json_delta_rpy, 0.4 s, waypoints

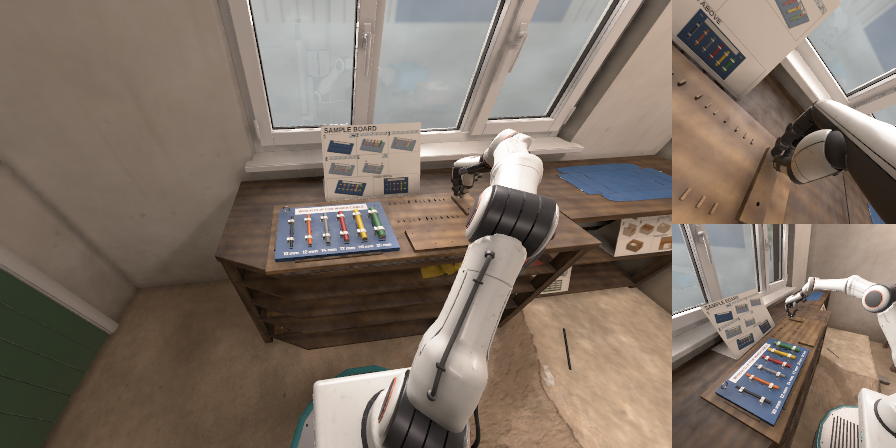R 723 -454 61, 4 -22 -97, 100 1 4, 0, tips 21 58 176, 34 74 178, 9 76 177, -14 58 84, -30 58 76. Base. Head -7 42. Camera 25 144 578, 74 -9 -67, -12 -99 0

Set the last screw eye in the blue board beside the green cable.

{"arm": {"position": {"x": -0.8, "y": 18.3, "z": 44.7}, "rotation": {"roll": 0.0, "pitch": -0.5, "yaw": 0.0}, "thumb": {"thumb_x": 2.0, "thumb_y": 8.0, "thumb_z": -3.0}, "index": {"index_x": -1.6, "index_y": -6.2, "index_z": -2.3}, "middle": {"middle_x": -0.4, "middle_y": -3.3, "middle_z": -1.7}, "ring": {"ring_x": -1.0, "ring_y": 1.1, "ring_z": -3.5}, "little": {"little_x": -0.1, "little_y": 1.2, "little_z": -3.4}}, "base": {"forward": 0.2, "left": 0.0, "turn_left": 0.0}, "head": {"pan": 0.0, "tilt": -0.1}}
